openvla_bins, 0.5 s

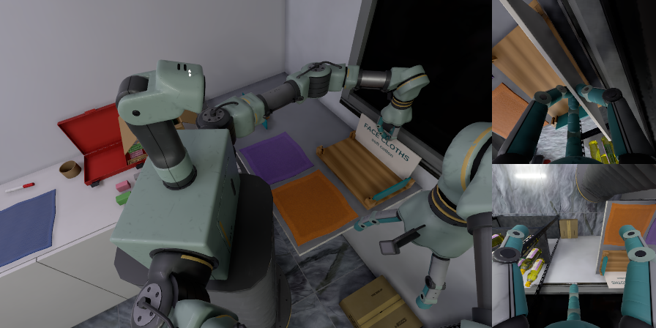R 284 149 426, 11 63 77, 10 -78 62, 142, tips 0 -82 147, 71 41 147, -71 41 147. L 533 -107 915, 16 60 78, 91 -40 13, 1, tips 0 12 146, 3 -5 145, -7 -5 144. Base. Camera 851, -12 -63 -77

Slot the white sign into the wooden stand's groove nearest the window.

128 128 128 128 128 128 255 128 128 128 128 128 128 128 128 128 128 129 130 128 128 128 17 128 146 136 146 115 141 111 118 139 128 128 128
